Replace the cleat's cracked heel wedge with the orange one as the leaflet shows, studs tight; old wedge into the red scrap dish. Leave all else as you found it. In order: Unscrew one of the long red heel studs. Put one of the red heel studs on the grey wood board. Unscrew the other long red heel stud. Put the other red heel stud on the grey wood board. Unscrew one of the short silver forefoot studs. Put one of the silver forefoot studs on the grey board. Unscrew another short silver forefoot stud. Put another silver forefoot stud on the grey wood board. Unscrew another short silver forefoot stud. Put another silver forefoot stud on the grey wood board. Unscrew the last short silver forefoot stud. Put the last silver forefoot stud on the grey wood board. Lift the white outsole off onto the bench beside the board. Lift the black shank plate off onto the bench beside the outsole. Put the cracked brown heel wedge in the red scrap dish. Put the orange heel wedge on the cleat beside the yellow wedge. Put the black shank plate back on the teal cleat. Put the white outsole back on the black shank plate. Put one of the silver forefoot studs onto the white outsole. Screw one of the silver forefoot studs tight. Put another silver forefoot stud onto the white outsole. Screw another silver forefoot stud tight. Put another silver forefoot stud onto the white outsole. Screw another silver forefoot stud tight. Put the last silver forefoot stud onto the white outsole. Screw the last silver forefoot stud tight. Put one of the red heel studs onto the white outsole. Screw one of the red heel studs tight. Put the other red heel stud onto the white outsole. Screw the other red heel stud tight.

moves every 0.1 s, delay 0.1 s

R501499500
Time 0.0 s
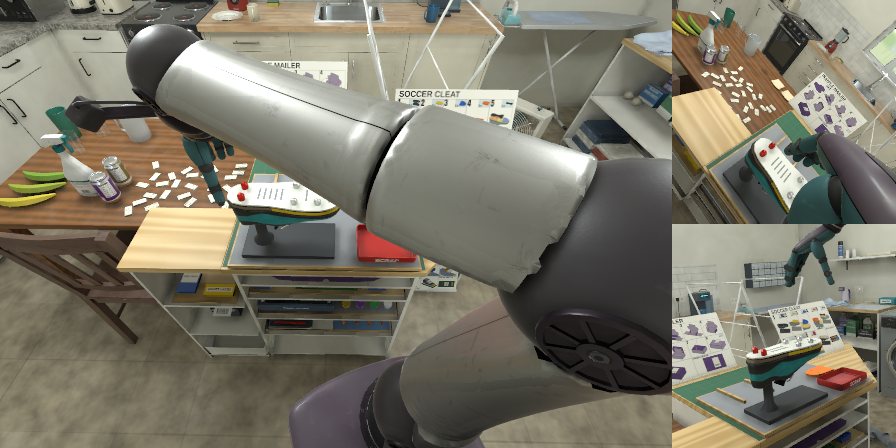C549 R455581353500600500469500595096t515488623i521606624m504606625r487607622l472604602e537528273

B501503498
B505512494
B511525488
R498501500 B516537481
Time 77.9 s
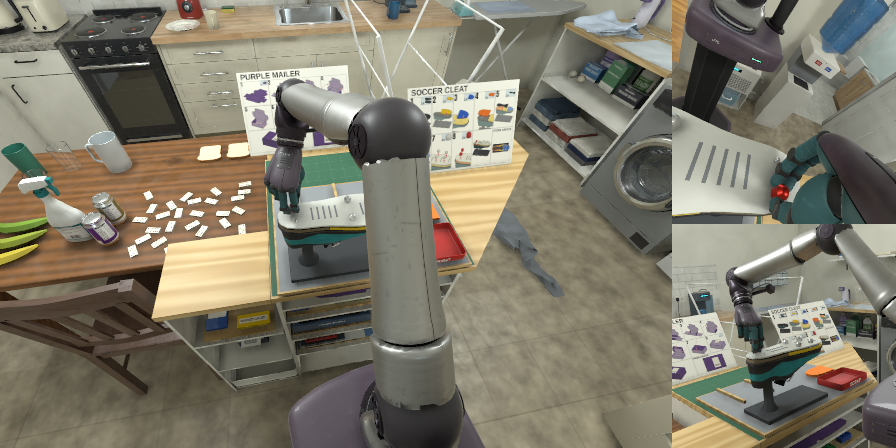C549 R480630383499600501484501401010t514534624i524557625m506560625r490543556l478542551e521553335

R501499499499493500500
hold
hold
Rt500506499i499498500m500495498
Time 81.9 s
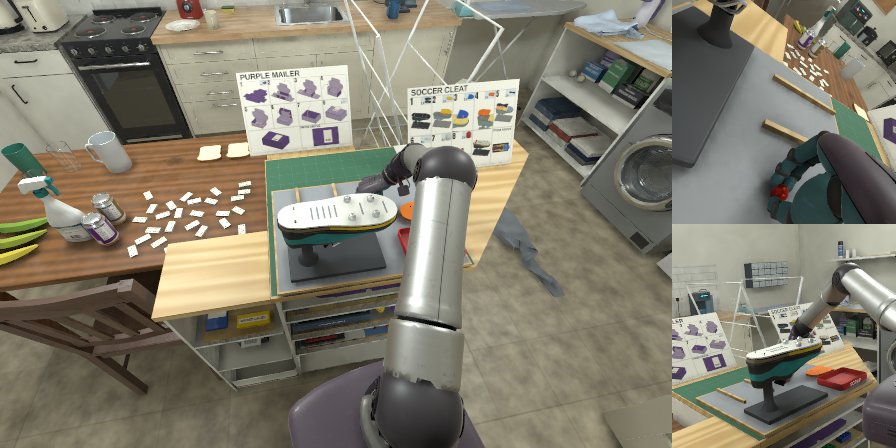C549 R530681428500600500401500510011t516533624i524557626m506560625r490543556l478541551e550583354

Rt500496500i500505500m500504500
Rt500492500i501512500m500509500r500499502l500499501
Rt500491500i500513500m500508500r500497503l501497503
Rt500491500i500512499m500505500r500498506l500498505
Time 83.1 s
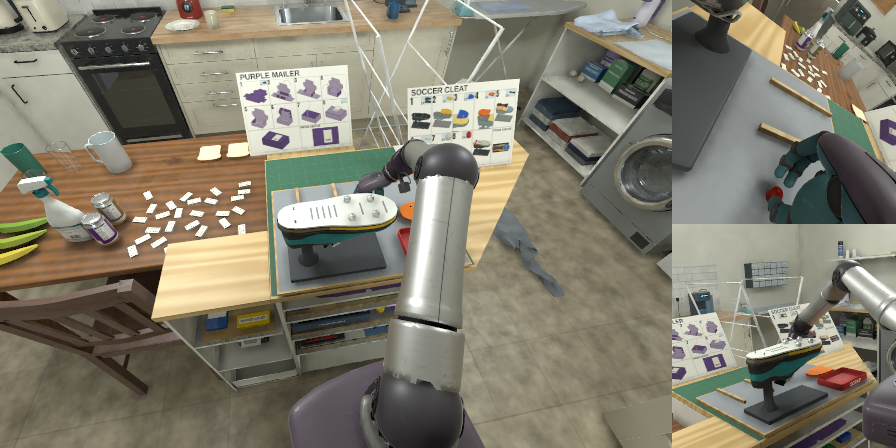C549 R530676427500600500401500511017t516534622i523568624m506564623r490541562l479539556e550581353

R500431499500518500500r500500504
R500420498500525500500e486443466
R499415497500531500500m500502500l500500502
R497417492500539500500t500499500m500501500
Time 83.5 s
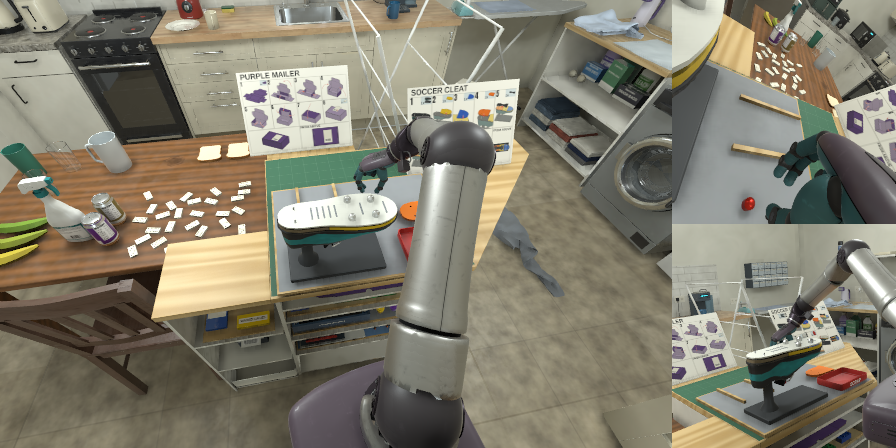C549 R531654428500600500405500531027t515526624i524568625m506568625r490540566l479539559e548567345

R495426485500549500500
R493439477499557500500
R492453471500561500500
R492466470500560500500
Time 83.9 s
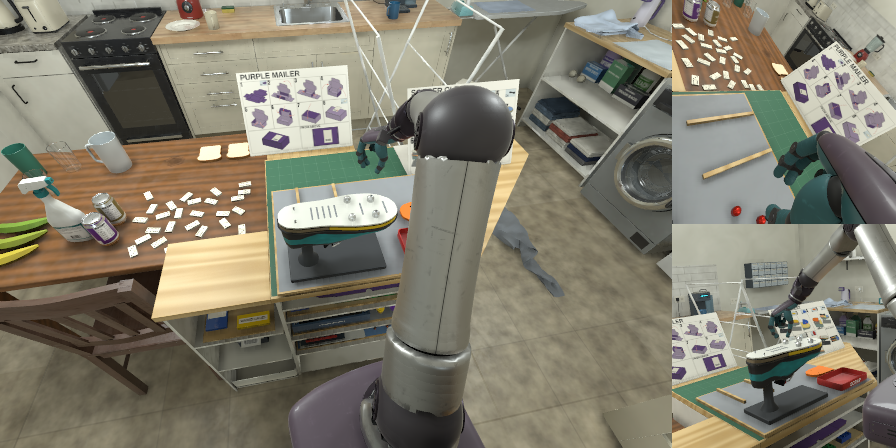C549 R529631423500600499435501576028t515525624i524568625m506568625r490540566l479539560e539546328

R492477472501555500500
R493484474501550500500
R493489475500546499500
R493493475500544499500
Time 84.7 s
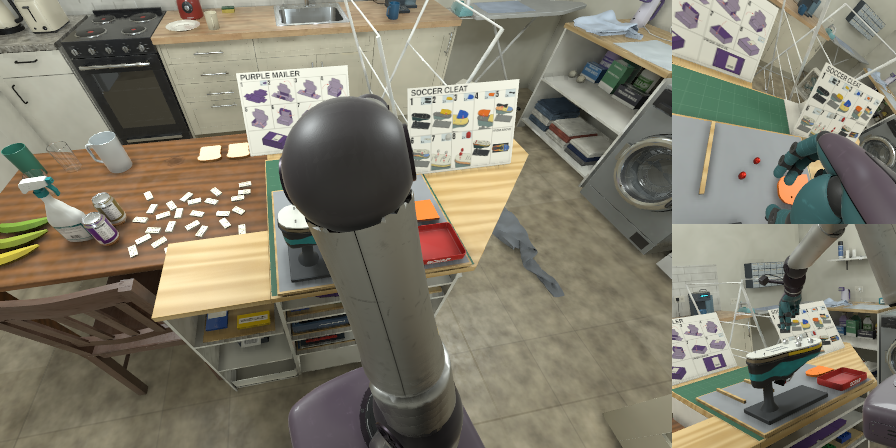C549 R524623406498600499541502591028t515525624i524568625m506568625r490540566l479539560e507536300

R490496465500561497500
R490496464500564497500
R489497463499565498500
R489498462499565498500
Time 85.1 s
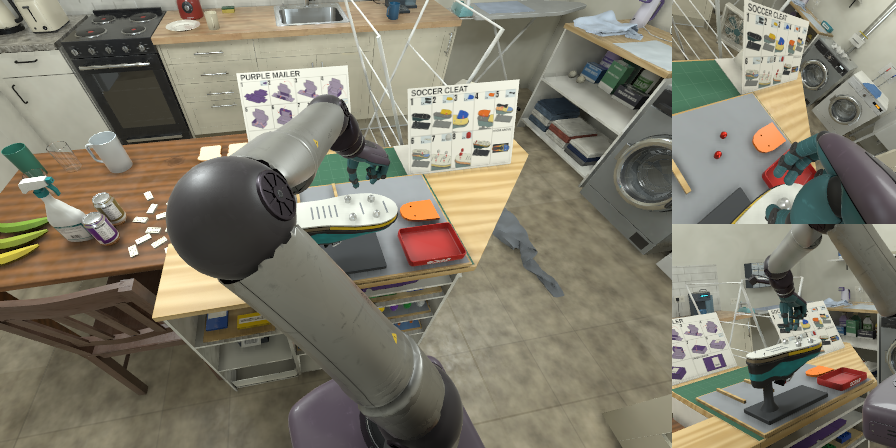C549 R521622394498600501593501537028t515525624i524568625m506568625r490540566l479539560e480549296

R489499462499565499500
R489500462498565499500
R489502463498564499500
R490506468497559499500
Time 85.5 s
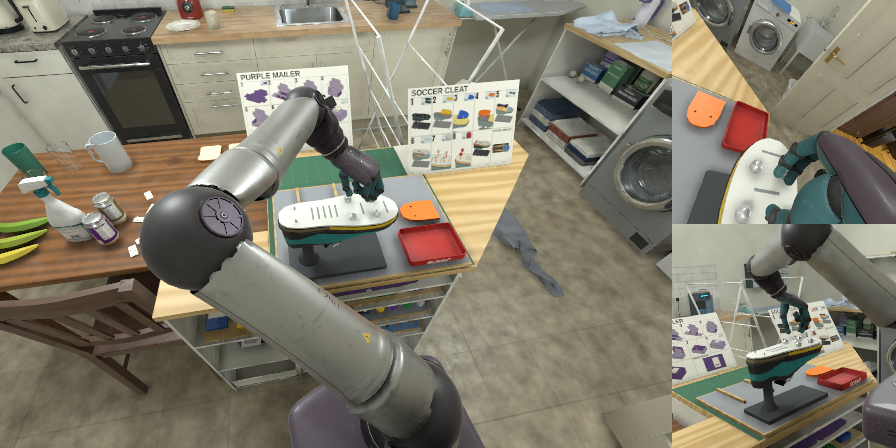C549 R518622383499600502597502474028t515525624i524568625m506568625r490540566l479539560e472557300

R493512476497548500500
R496517484498536500500
R498520492498524500500
R499518496498515500500
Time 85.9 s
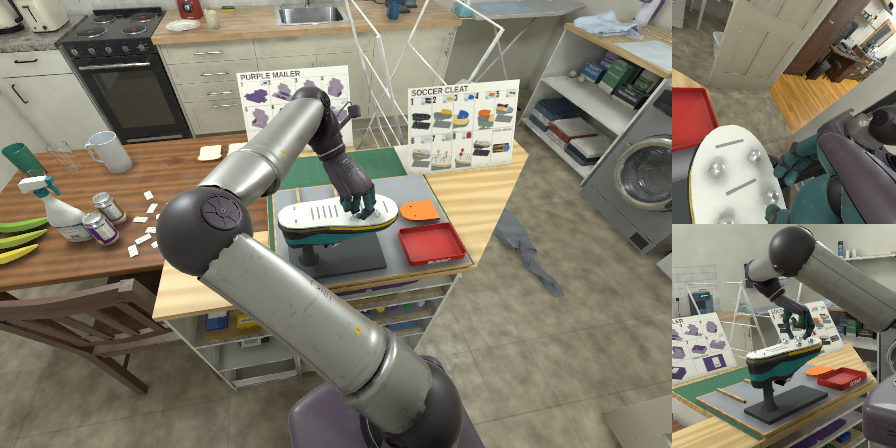C549 R515626376500600501571501429028t515525624i524568625m506568625r490540566l479539560e469565308

hold
hold
hold
hold
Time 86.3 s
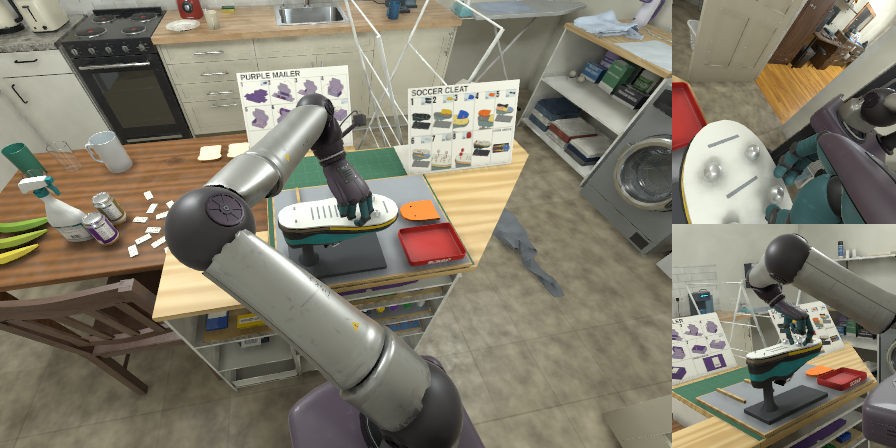C549 R515629375500600499563500423028t515525624i524568625m506568625r490540566l479539560e469568312

hold
R501501499t500505500i500495500m500495500
R501502499
Ri500495500m500495500
Rt500504500i500495500m500495500
Rt500503500i500495500m500495500
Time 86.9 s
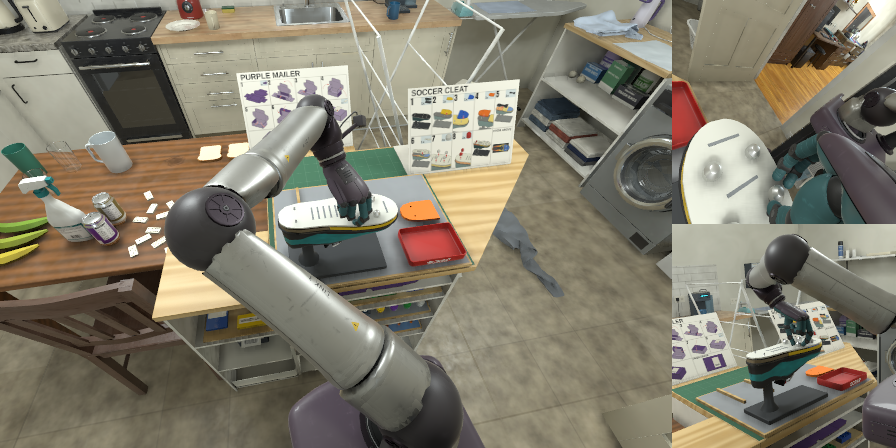C549 R515630375500600499563499423019t515530624i524564625m506564625r490540566l479539560e469568312

Rt500504500i500495500m500495500
R502500499t500499500i500495500m500495500
R502500499501498500500i500494500m500495500
R502500499501493500500t500505499i499498499m500498499
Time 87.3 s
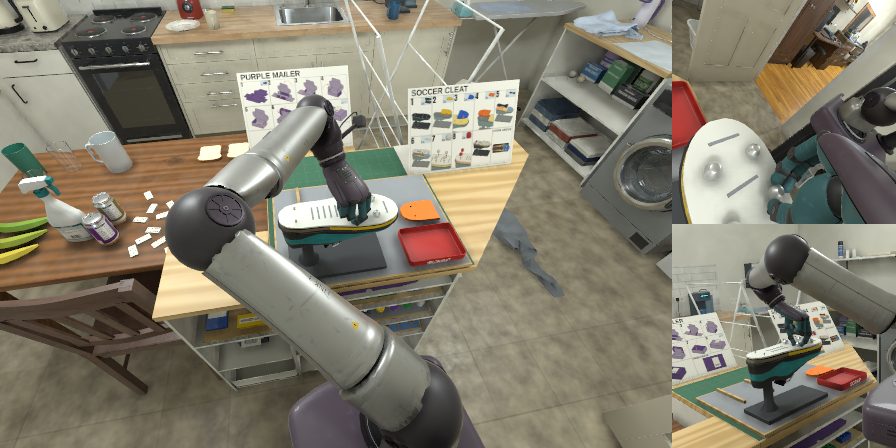C549 R515630375500600499564499423013t515531625i524559626m506559626r490540566l479539560e469568312

R501500500500487500500t501513497i499497498m500497498r500500498l500500498
R501500500500479501500t502519494i498495497m500495496r500500497e495495483
R501500499500471500500l501500497
R502500498500462500500t501516495i498492497m500492496r500500497
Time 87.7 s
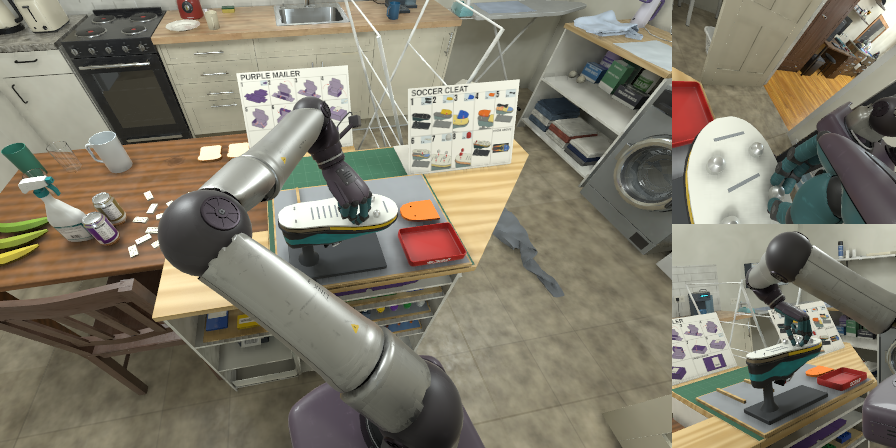C549 R515630375500600500572500431010t516533624i524558625m506558625r490540564l479539558e468567309

R502499499500454500500t499515495r500500497l501501498
R502499499500445500500m499493497l501500498
R502499499501438500500r500500497l500500498
R502499499501434500500
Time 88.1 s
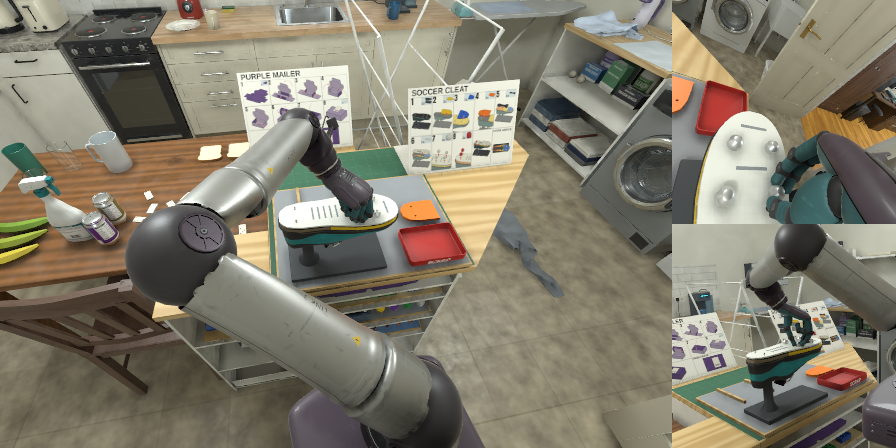C549 R515630375499600499596501472010t517533624i524558625m507557625r490540561l479540555e468560296

R502499499501432500500t498516495r500500497l500500498
R502499499500431499500
R502499499501431499500m500494498r500501498l500501498
R502500499501431500500
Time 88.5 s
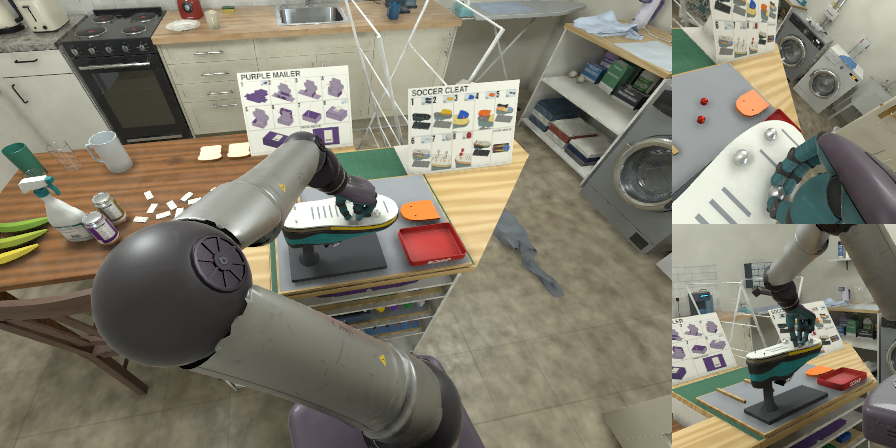C549 R515630376499600499589501545009t516533624i524558625m506557625r491540558l479540553e480546279

R502500499501433500500
R502500499501444500500t498516495r499501499l500501499
R502500499501457500500
R502500499501467500500
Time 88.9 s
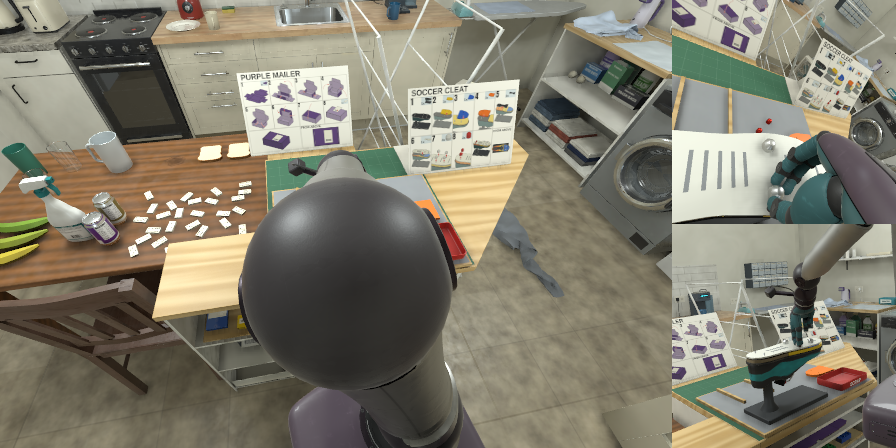C549 R515630376500600499535501593009t516533624i524558625m506557625r490541557l479541552e510531274

R502500499500471501500t497515495r500502499
R502500499500473501500
R503500499500474501500
R503500499500475500500
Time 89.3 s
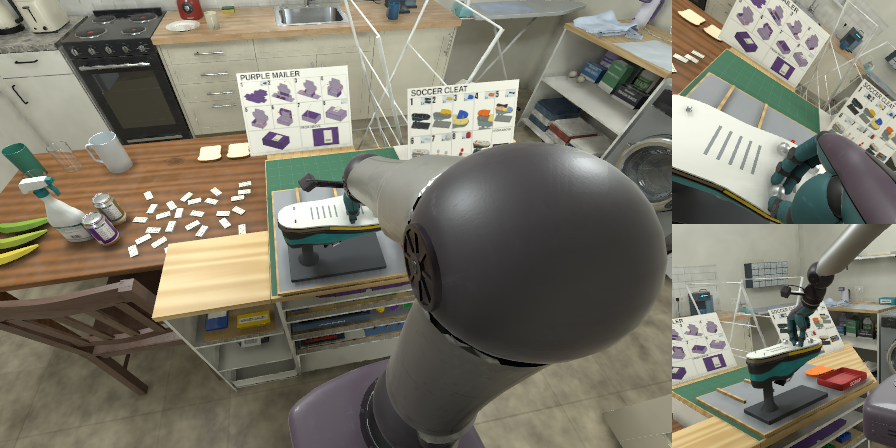C549 R514630376500600499500501600009t515534624i524558625m506557625r490543556l478541551e527528276

R503500499500475500500
R503500499500475501500
R503500499500475501500e497500510
R502500499500471501500
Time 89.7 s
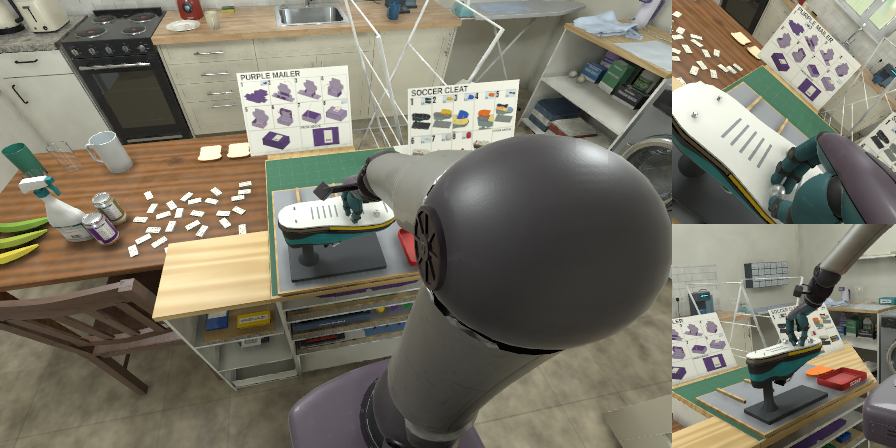C549 R515630376501600499472501596009t515534624i524559625m506558625r490543556l478541551e527528278

R502499499500463501500
R502499500500454501500
R502500500500446502500t498513496i498490497m500491496
R502500500500439502500
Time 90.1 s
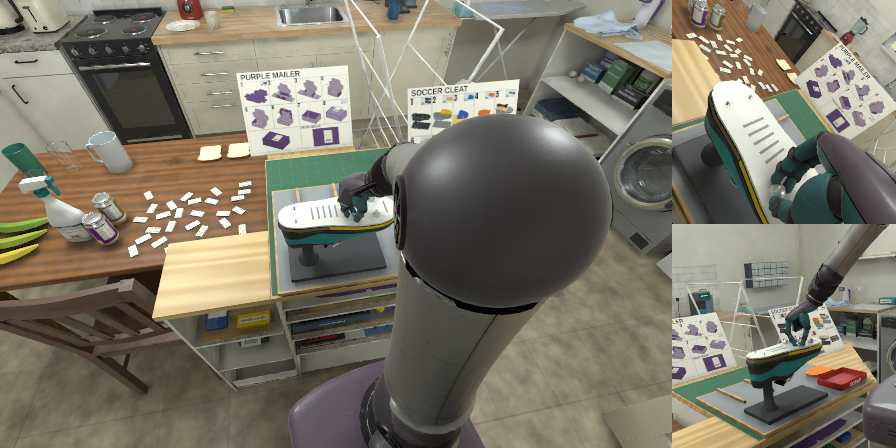C549 R515630375501600499438502579009t515535624i524559625m506559626r490543556l478541551e524529284

R502500500500434502500
R502500500500432502500
R502500500499431502500
R502500500499431502500
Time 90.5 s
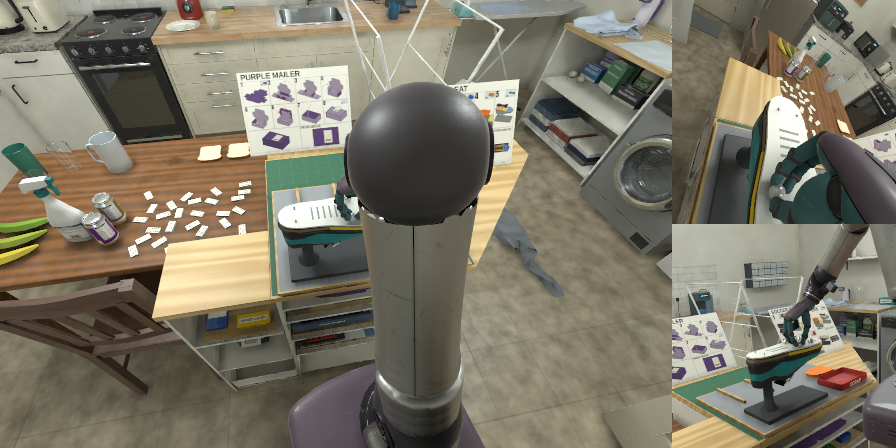C549 R515630376502600501402501520009t514534624i524558625m506558626r490543556l478541551e519533302

R502500500499431501500e492524548
R502500500499431501500
R502500499498431501500
R501500499498432500500t501514495i498492497e504514524
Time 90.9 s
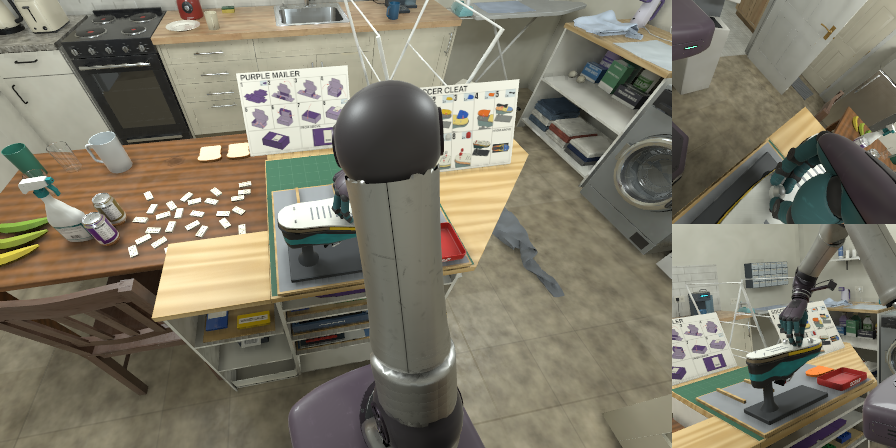C549 R514630376500600501416501446009t514534624i524558625m506558626r490543556l478541551e516540317

R501499499498448500500
hold
R502499500
R501499500500496500500
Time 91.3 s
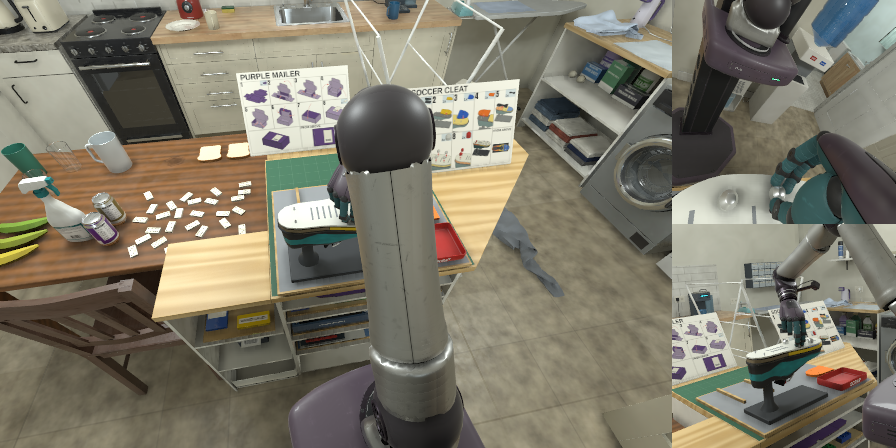C549 R515630375500600500463500407009t513533624i523557625m506558625r490543556l478541551e517544322

hold
hold
R502499499t501509498i499496499m500495498e506500501
R502498500500501500500t500501500i500499500m500499500e509499501
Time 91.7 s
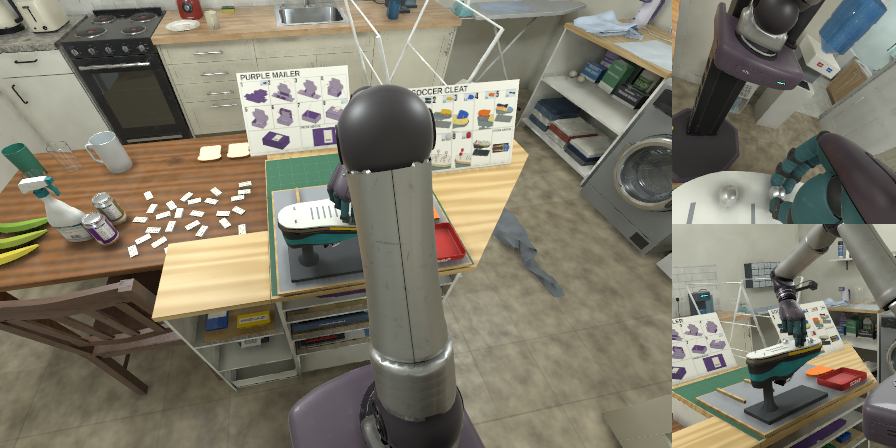C549 R515630375500600500467500406009t514533624i524557625m506558626r490543556l478541551e517544323

R502498500500506500500t500498500i500502500m500502500e513498500
R502498499500514500500t500496500i500503500m500504500
R502499499500532500500t500495499i500504499m500504499
R501499499500549500500t500497500
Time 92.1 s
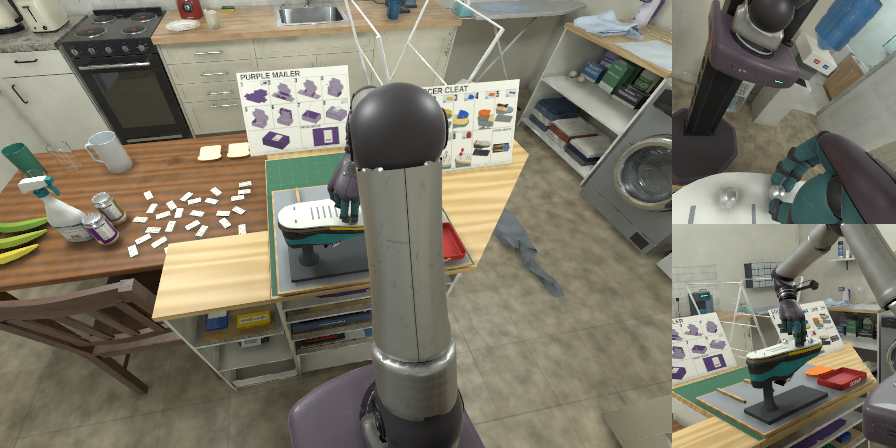C549 R515630376500600500461500408014t514531624i524560626m506561626r490543556l478541551e521543322

R501499499500562500500i500502500
R501499499500568501500i500502500m500502500r500499502l500499502
R501499499500570501500t501500500i500502500r500498506l501498505
R501499499500571501500r500499504l500499504e503479454
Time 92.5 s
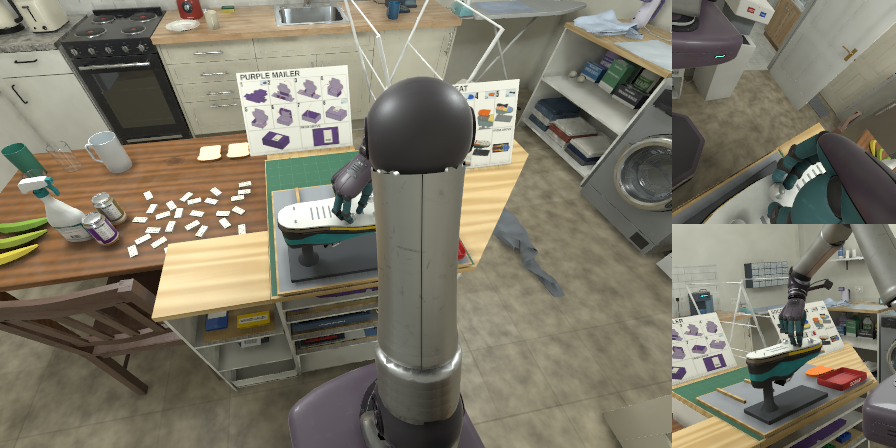C549 R515630376501600500416501446020t513528624i524563625m506563625r490543556l478541551e524539316

R501499499500571500500r500497504
R500499499500571500500r500498504l500500502
R501499498501571500500m501500500
R501499498501569500500t501500500
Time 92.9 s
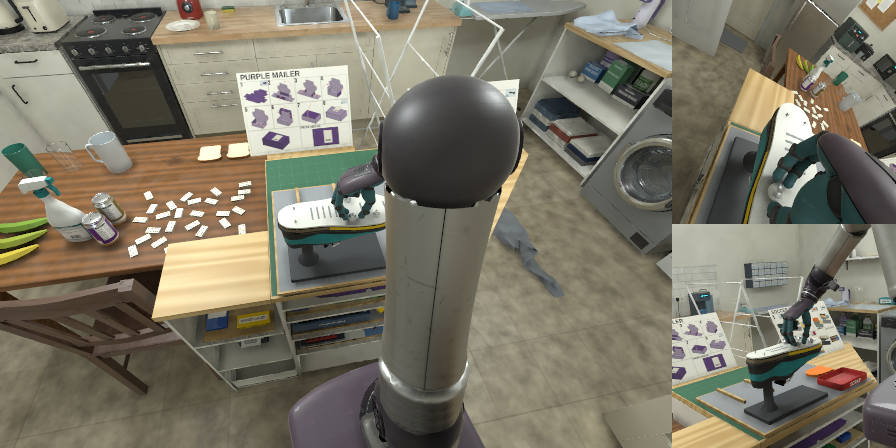C549 R515630376501600499403501522021t514528624i524565625m506565625r490540562l478540556e525532301

R501499498501560500500r500500502l500500502
R501499499501549500500
R501499499501541500500r500501501
R500499500501536500500r500501501l501500501
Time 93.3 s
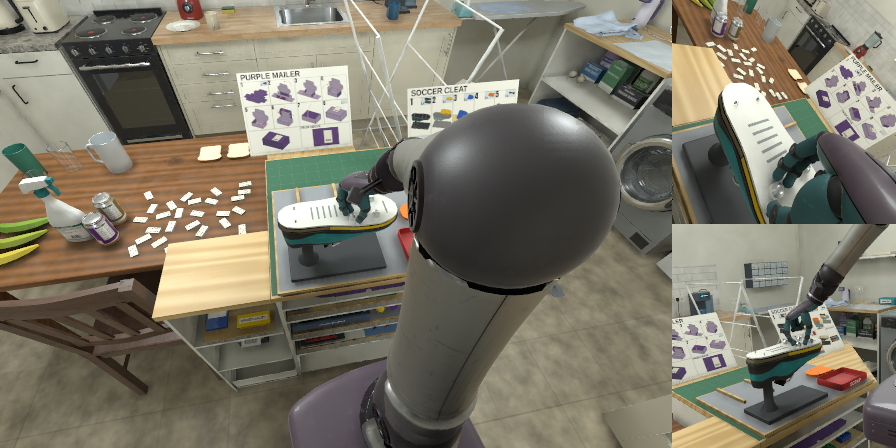C549 R515630376500600498445501583021t515528624i524565625m507565625r490539565l478540558e529528282

R500499500501532500500
R500499500501529500500
R500499500501527500500
R499499500501526500500
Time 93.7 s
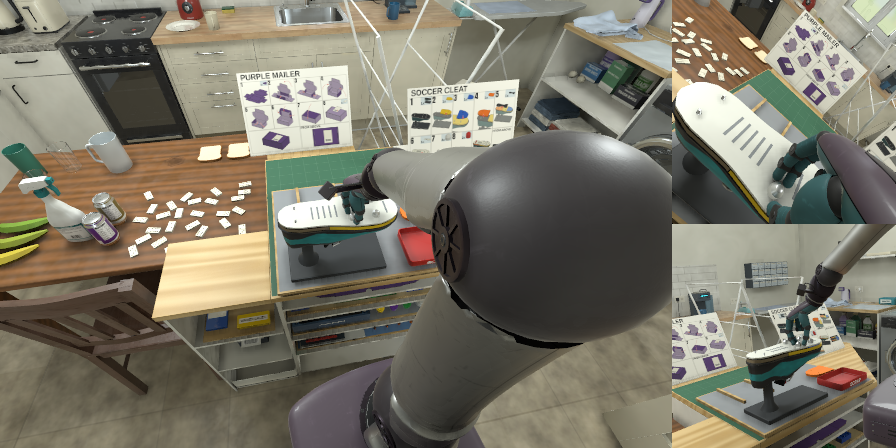C549 R515630376500600498474501597021t515528624i524565625m507565625r490540566l479540559e530528278

R500498500501525500500
R500499500501527500500
R501499501501530500500
R501499501501534499500
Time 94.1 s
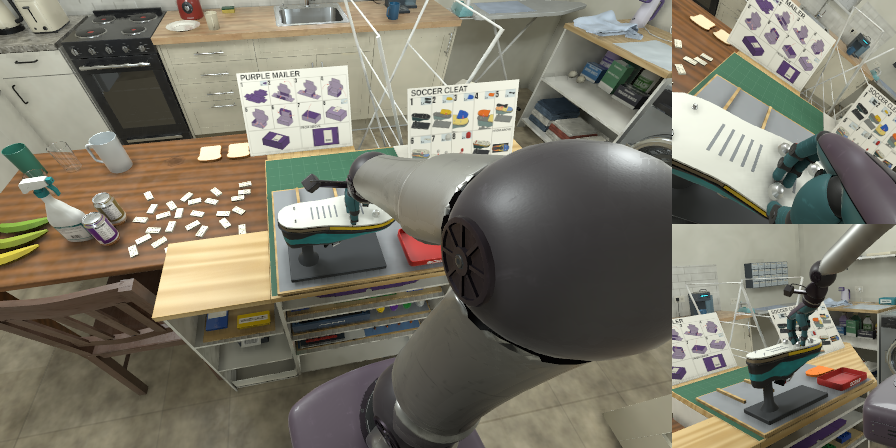C549 R515630375499600499502501600021t515528624i524565625m507565625r490540566l479540559e531528276

R501498502501536499500
R501498501501542499500
R502499501501553500500
R501499500500562500500e459507531
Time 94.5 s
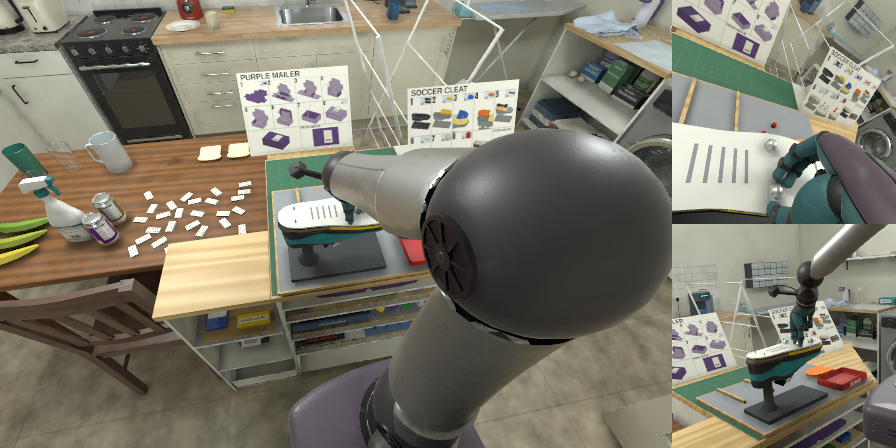C549 R515629376500600499541501591021t515528624i524565625m507565625r490540566l479540559e528528279

R500500500500568499500
R500500499500570499500
R500500499500571499500
R500500499500571500500
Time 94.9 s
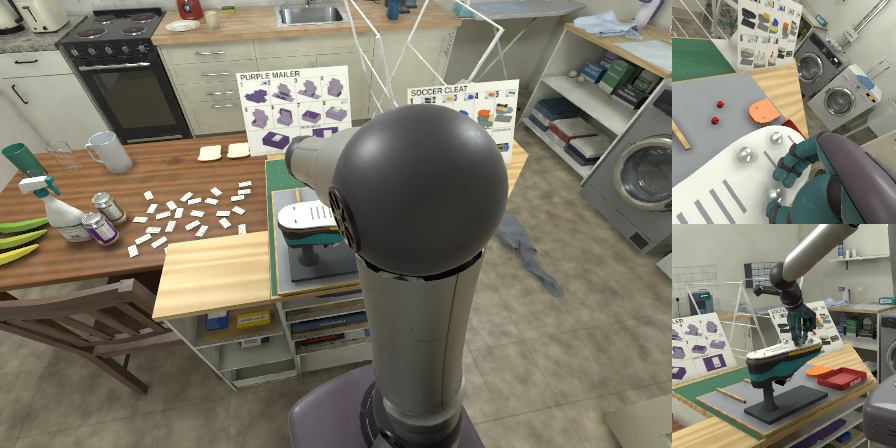C549 R515629376500600500591500542021t515528624i524565625m507565625r490540566l479540559e514531290

R500500499499571500500
R500500499499570501500
R500500499499570501500
R501500499499559501500
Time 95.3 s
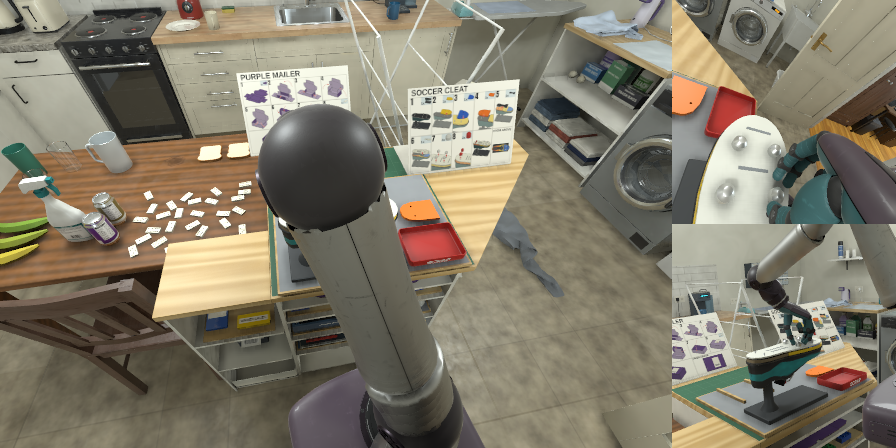C549 R515629376501600501594500465021t515528624i524565625m507565625r490540566l479540559e501539304

R501500499499538501500
hold
R501500499
hold
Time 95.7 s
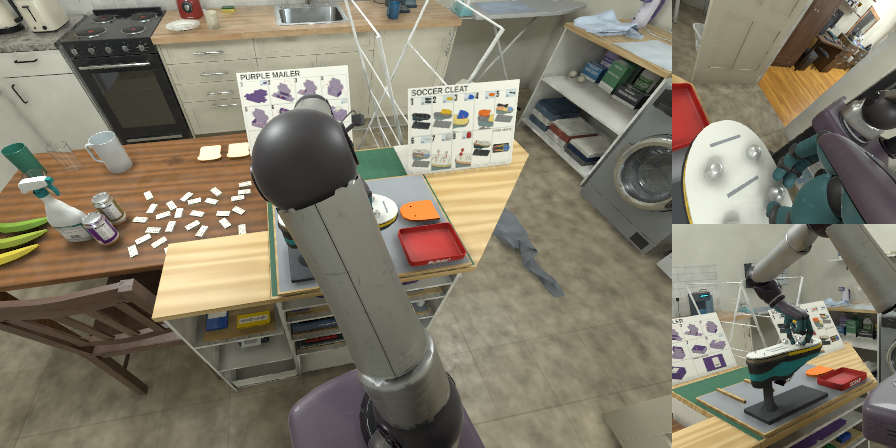C549 R515629375501600500564500424021t515528624i524565625m507565625r490540566l479540559e497545313

hold
R501501500t500504500i500496500m500495500
hold
R501501500t500504500i500496500m500495500
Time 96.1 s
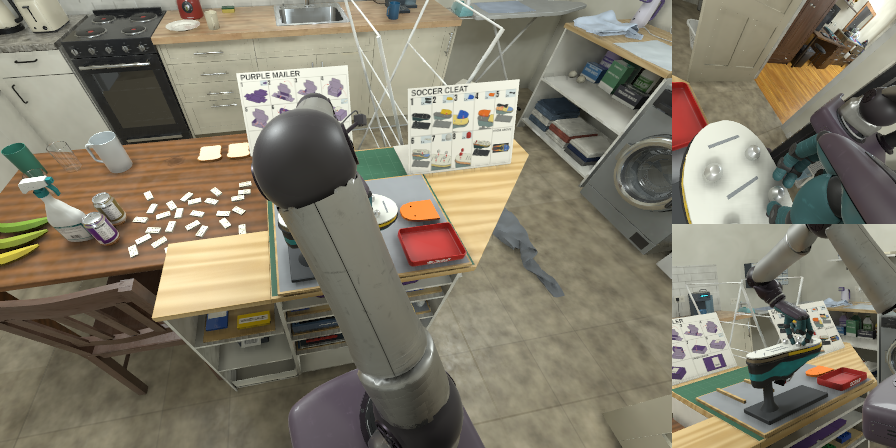C549 R515629376500600500563500422020t515529624i524564625m507564625r490540566l479540559e498545314

Rt500504500i500496500m500494500
Rt500499500i500496500m500499499
R502500499500498500500i500496500
R502500500500493500500i500495500m499500499
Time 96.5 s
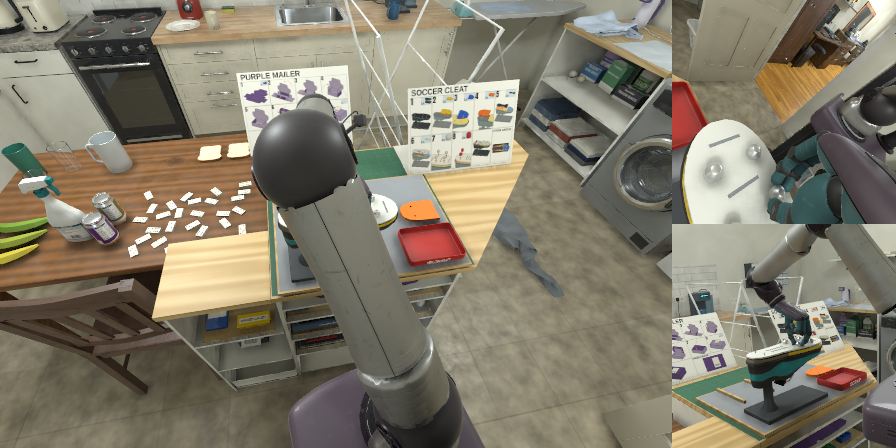C549 R515630376500600500563500423013t515532625i524559625m507560626r490540566l479540559e497545314

R501500500500486500500t500503500i499500500m499498500
R501500499500468501500t500508498i499499499m500496499r500500499l500500499
R501500499501451501500t501509498i499498499m500495498r500500497l500500497
R500499499501438500500t500507498
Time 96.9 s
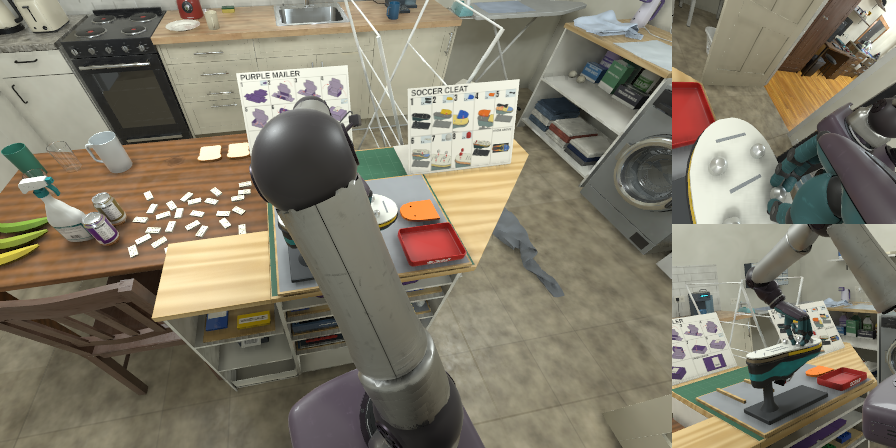C549 R515630376500600500574500433012t515532624i523557625m506560626r490540566l479540559e498544311

R501499499501432500500t499507498r500500497
R500499499500430499500t498509498i499497499m500496499r500500497l501501498
R501499499500429499500t498510497i499496498m500495498r500500497l501501498
R501499498500429500500t498511497r500500497l500501498
